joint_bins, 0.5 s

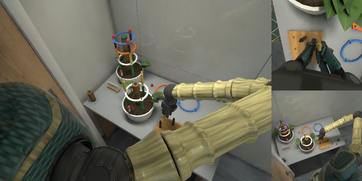R joints 96 49 45 116 -107 -47 9, 599 -241 132, 4 8 -100, 89 -46 0, 14. Torso joints 802. Base. Camera 37 -346 1051, 56 30 -77, 37 -93 -10

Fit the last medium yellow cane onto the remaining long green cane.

158 130 142 153 155 101 133 0 127 128 128 128
